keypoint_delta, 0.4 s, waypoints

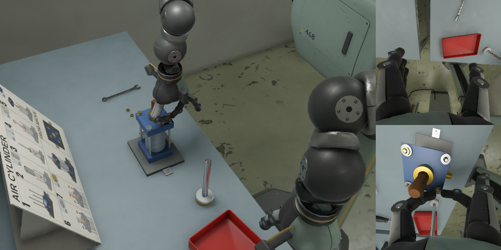R -19 840 830, 0 100 0, 71 0 70, 8, tips 0 -13 129, 23 84 143, 0 12 131, -23 87 140. L 193 655 336, 0 100 0, -47 0 88, 126, tips 0 76 145, 23 -74 147, 0 -74 147, -23 -74 147. Base. Camera 996, 3 72 69, 100 -4 0

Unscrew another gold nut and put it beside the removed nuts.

R500501500493500501506499499t500500500i500515490m500500500r500515490 L500500500500501500500501500 B500500500
